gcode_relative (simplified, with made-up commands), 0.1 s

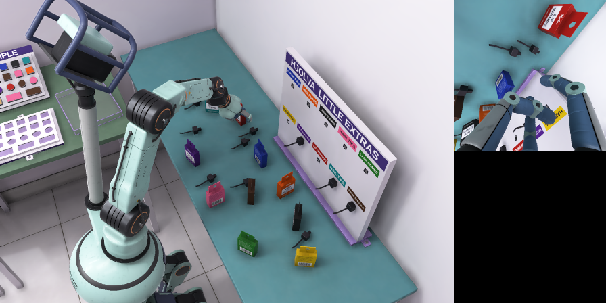R 500 249 994, 50 5 -86, 86 8 50, 40, tips 0 28 102, 25 14 147, -25 14 147. Base. Camera -35 -839 2231, 26 59 -76, 91 -42 -2

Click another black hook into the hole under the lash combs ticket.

G91 G1 X-11.8 Y25.5 Z-4.2 A-0.2 B1.0 C0.8 S40.5
